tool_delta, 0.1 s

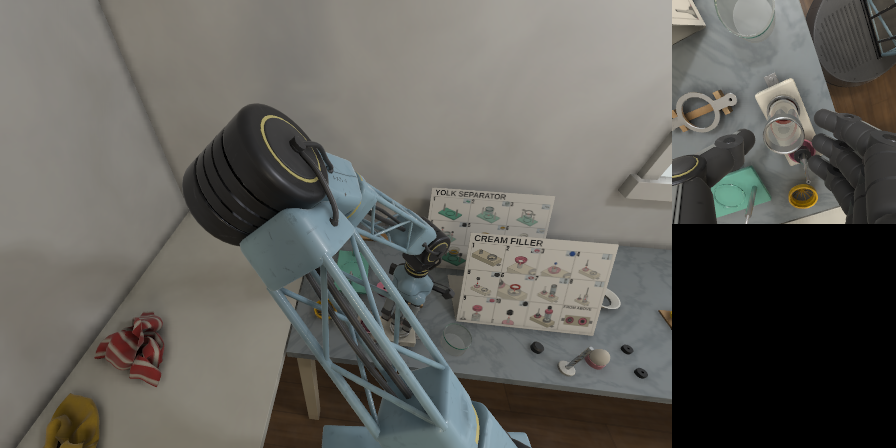R 196 768 472, -1 100 0, -55 -1 -83, 65, tips 0 -46 176, 30 42 178, 0 43 178, -30 42 178. Base. Camera 1737, 0 68 73, 100 0 0

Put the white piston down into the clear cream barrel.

R502500482500500500499t500500500i500500499m500500500r500500500
